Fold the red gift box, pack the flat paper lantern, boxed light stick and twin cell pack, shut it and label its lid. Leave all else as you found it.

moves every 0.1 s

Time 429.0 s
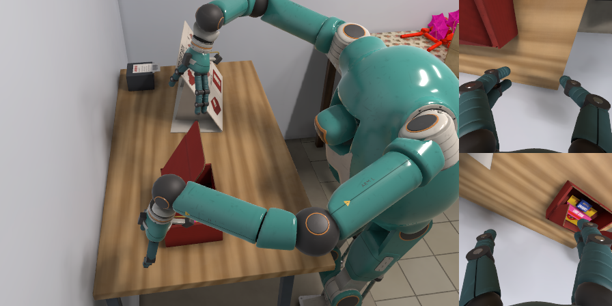C538 R469651516471595492564514424126t500425646i512574647m488574647e521609588 L448699423467592521508524403080t500549646i512452647m488452647e541651388

R492484462503491494500 L488517533502500493500
R492496455503493497500 L491519534501500493500
R491497451503494499500 L490515534500500494500
R492499451503494499500 L495514529500500495500
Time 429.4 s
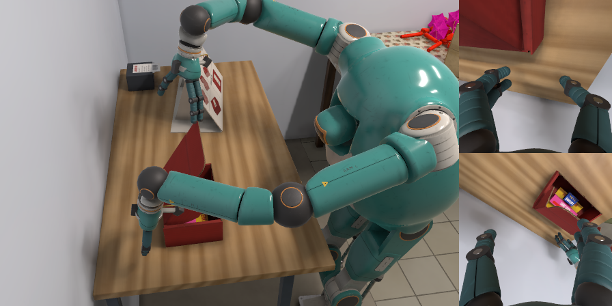C538 R466648497477597494573513433126t500425646i512574647m488574647e513607568 L444707438477595522510525404080t500549646i512452647m488452647e531651405

R493500451503494499500 L502511521500500497500
R493500451503495499500e497496447 L504506512500499498500
R493501453503495500500 L503502505
R494506462502495500500 L501500501500500500500
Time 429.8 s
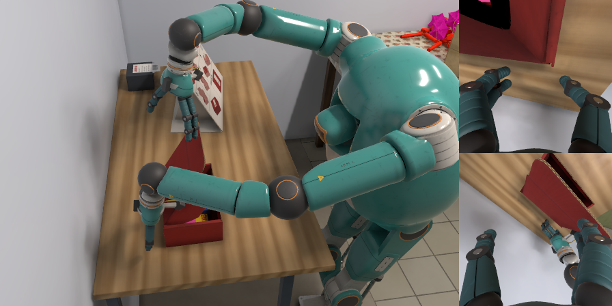C538 R463648476479598496578514440126t500425646i512574647m488574647e511606544 L446709442480595522511525404080t500549646i512452647m488452647e530651411

R496515477
R497514489500499500500
R499507497
hold
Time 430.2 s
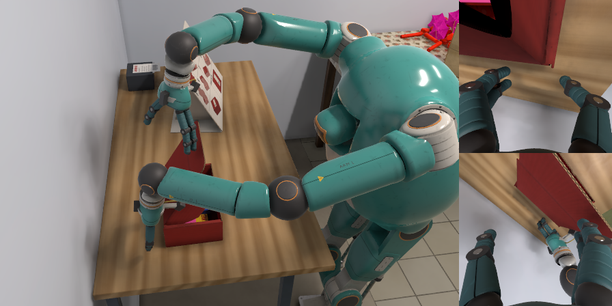C538 R462653472480598497579514441126t500425646i512574647m488574647e511609536 L446709442480595522511525404080t500549646i512452647m488452647e530651411

hold
hold
R506503499 L501500500
R512507499 L502500500
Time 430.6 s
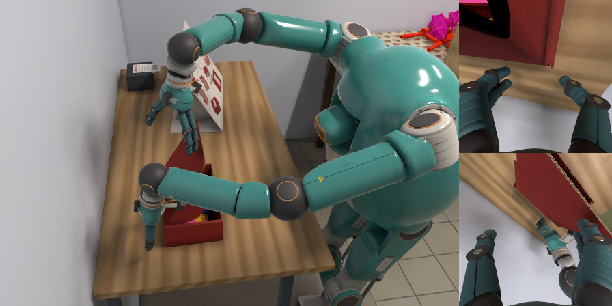C538 R464654471480598496579514441126t500425646i512574647m488574647e511609537 L446709442479595522511525404080t500549646i512452647m488452647e530651410

R515510500500499499500 L504500500
R517513500501498498500 L505500501
R521520500501496497500 L505500500
R524526501502495496500 L505500500
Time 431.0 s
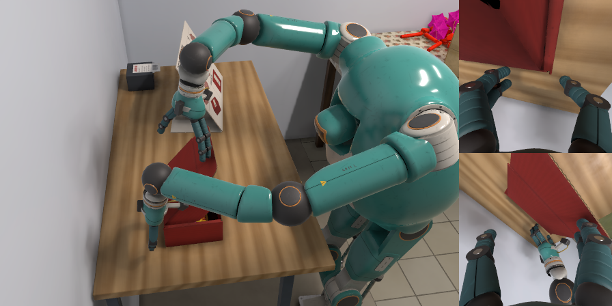C538 R472661471483598497582513444126t500425646i512574647m488574647e510612541 L448709442479595522511525404080t500549646i512452647m488452647e531653408

R524531501502495495500i500501499e497512507 L505500500
R522533500502495494500 L506500501
R520535500501494494500 L506500500
R517536500501494495500 L504500500
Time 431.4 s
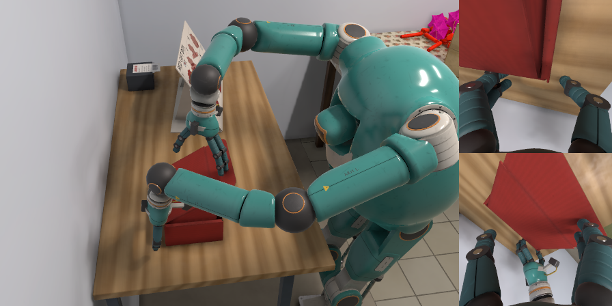C538 R482675472491600498587507452126t500425646i512575646m488574647e509619544 L450709442479595522511525404080t500549646i512452647m488452647e533654405

R514538499502494496500 L502500500
R512540498501494495500
R509541498501495495500i500498501
R506539499501495496500e500519495
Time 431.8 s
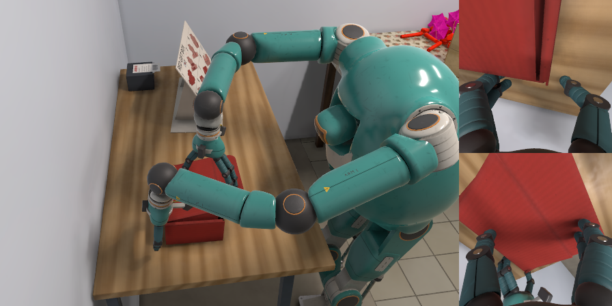C538 R486693471499600500591501459126t500425646i512575646m488574647e508629543 L451709442480595522511525404080t500549646i512452647m488452647e533654404

R506531500500493501500
R505520501499492507500
R505513501499494511500m500500499
R504510501499496513500
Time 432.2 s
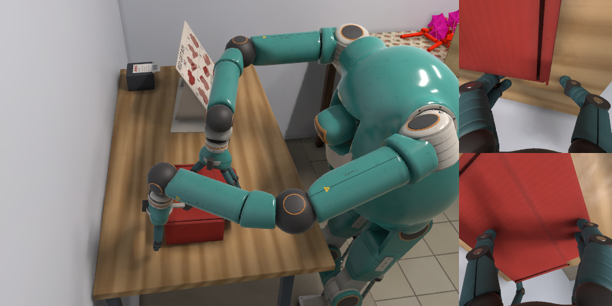C538 R488701471488599498594511467126t500425646i512574646m488574646e508632545 L451709442480595522511525404080t500549646i512452647m488452647e533654404

R502510501498499514500
R501511502498502513500
R500511502498504513500 L500501500
R500511502498504512500m500499501
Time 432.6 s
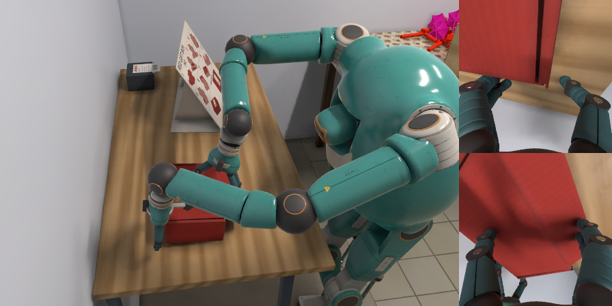C538 R489703471469595494590527464126t500424646i512574647m488575645e508633547 L451709443480595522511525404080t500549646i512452647m488452647e533654404

R502511500500499510500
R504509497503493508500t500501500m500498502
R507507494506487506500
R509505491507484504500t500503501m500495503
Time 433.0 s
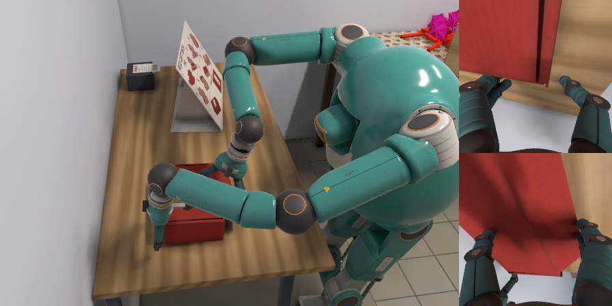C538 R491706470461592493591536478126t500423645i512574647m488576646e508633546 L451709443480595522511525404080t500549646i512452647m488452647e533655404

R508503493506487502500t500503501m500495502
R507501495505491500500
R503498498503496499500t500501500m500495502
R501497499501499499500
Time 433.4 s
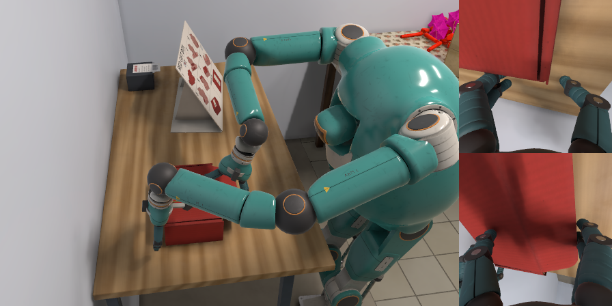C538 R494706468463593494593537491126t500426645i512574647m488573647e508632543 L451709442480595522511525404080t500549646i512452647m488452647e533654404

R499498500500500499500t500499500
R499499500
hold
Rm500499500
R499500501500501501500
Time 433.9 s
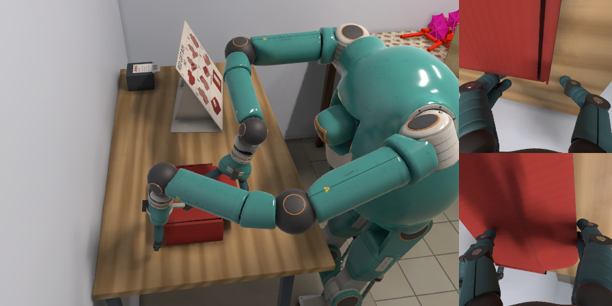C538 R494706468463593494593536491126t500425645i512574647m488573647e508632543 L451709442480595522511525404080t500549646i512452647m488452647e533654404

R498499505496508503500
R496497509492515505500
R495495509492515506500
R494492506493512507500 L501500501500501500500
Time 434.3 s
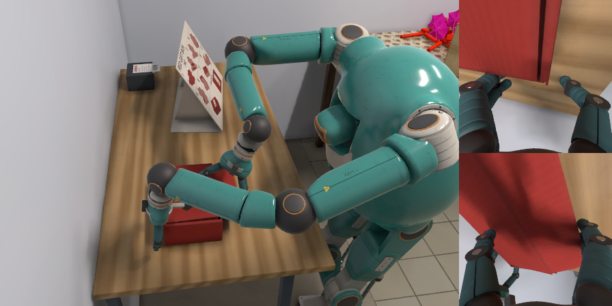C538 R493704471456589493587541471126t500425645i512574647m488579644e508633546 L451709442479595522512525404080t500549646i512452647m488452647e533654404

R493488504495509504500m500493503e500493505
R492485503497507500500m500490504
R491482502498506498500m500488505 Li500499499
R490482502498506497500m500486506
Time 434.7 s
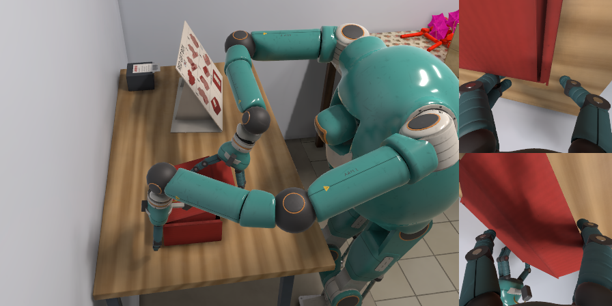C538 R491698472456589492584538462126t500425645i512574647m488581643e508630549 L450709442480595522512525404079t500549646i512453646m488452647e533654404

R488481501497506499500m500485506
R487482501497506501500m500483507 L502500501
R486486502497507502500m500484507
R486491502497507503500m500485506
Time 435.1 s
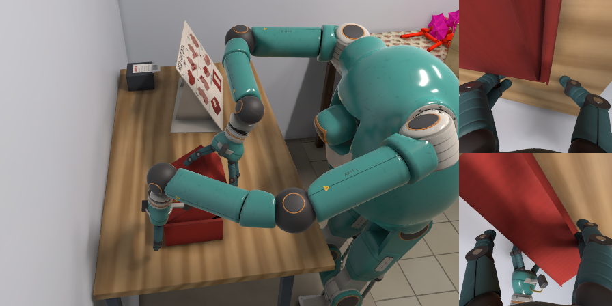C538 R486691473455589492581537454126t500425645i512574647m488573647e508627551 L451709442480595522512525404079t500549646i512453646m488452647e533654404

R487496502496508504500 Li500497500
R489499502496509504500m500491503
R491502503496508503500m500494502
R492504503495508501500m500496501 Li500497500
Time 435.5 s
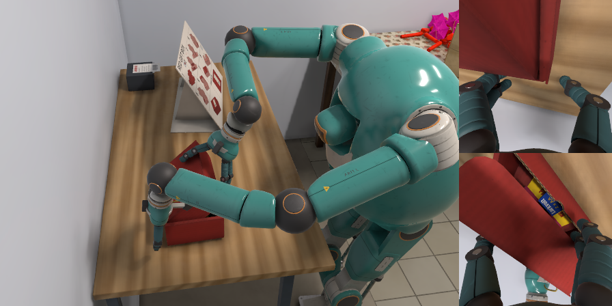C538 R482691474450586492574537444126t500425646i512574647m488568649e508627552 L451709443480595522511525404079t500549646i512452646m488452647e533654404

R493505503495509499500m500498501
R495505503496509497500m500499500
R498505502496509495500m500499500
R501506502496510493500m500500499 Li500499500
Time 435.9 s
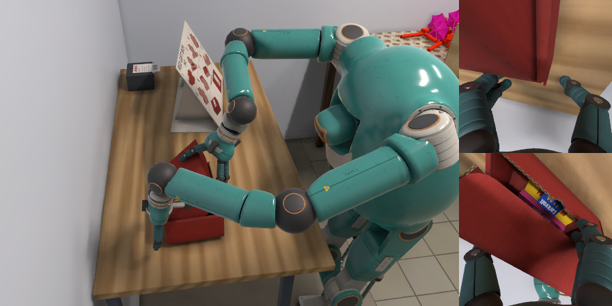C538 R481692475453588493568530433126t500422644i512574647m488569648e508630553 L451709443479595522511525404081t500549646i512449646m488452647e533654404

R502507502496511490500t500503501m500501499
R502507502496511488500t500505502m500501499 Li500503501
R502507501497509486500t500506503m500501500
R501506501498507486500t500506503i500501500 Li500506501
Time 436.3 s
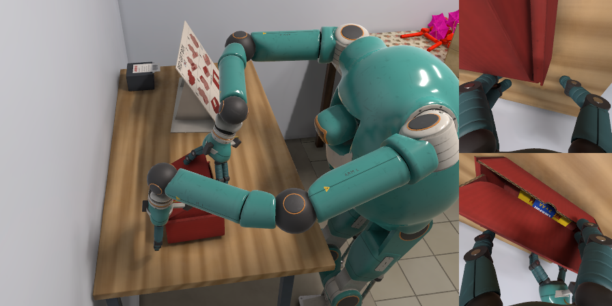C538 R482694475467594496564519426126t500424645i512574647m488574646e508632551 L451709443480595523511525404081t500549646i512450647m488452647e533654404

R500503501498505491500t500505502
Li500504500
Ri500499500
Rm500496502
R501502500498502497500
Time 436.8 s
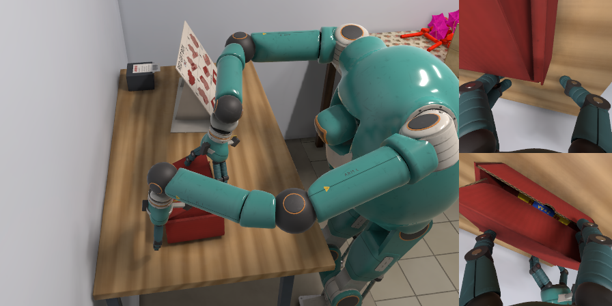C538 R482694475471596497564517425126t500425645i512574647m488575646e508632551 L451709443480595522511525404080t500549646i512452647m488452647e533654404

R503503501500500490500
R505504503502499483500
R504504502503499479500m500495502
R504506501503498477500
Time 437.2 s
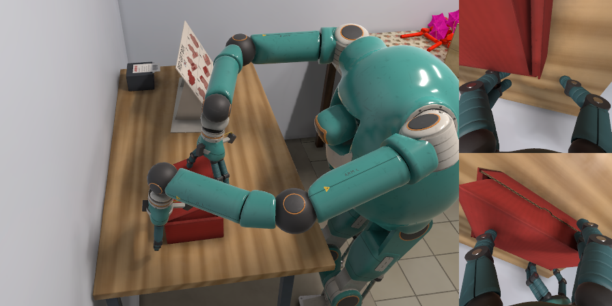C538 R484695476490600500568507427126t500426646i512574647m488573647e508633548 L451709443480595522511525404079t500549646i512453647m488452647e533654404

R504506500502498477500m500499500 Li500500499
R503505500501498480500t500501501m500502499 Li500499500
R503505499501498484500 Li500498500
R502505499501498487500m500502499
